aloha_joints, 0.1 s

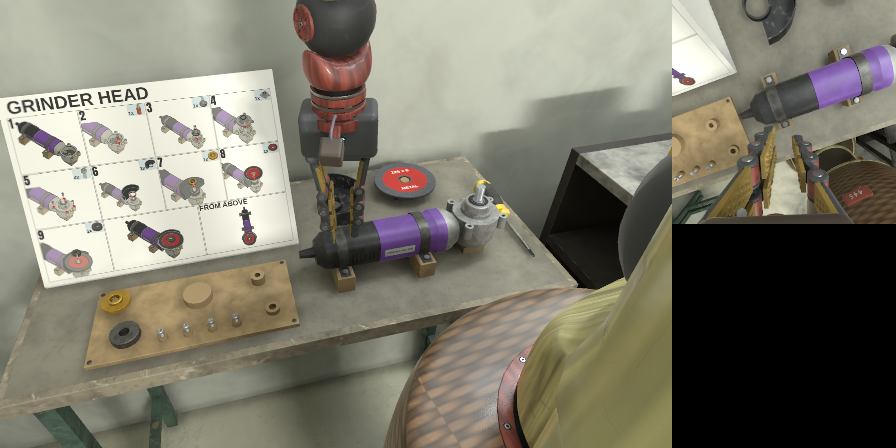R joints -10 -1 39 115 -2 26 38, 421 63 937, 0 -2 -100, -44 -90 2, 20. Torso joints 262. Camera -31 256 1345, 71 -29 -64, -39 -92 -2
[-0.172, -0.010, 0.679, 2.007, -0.043, 0.462, 0.670, 0.15, 0.262]

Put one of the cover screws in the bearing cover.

[-0.334, 0.031, 0.681, 1.966, -0.005, 0.458, 0.980, 0.15, 0.262]
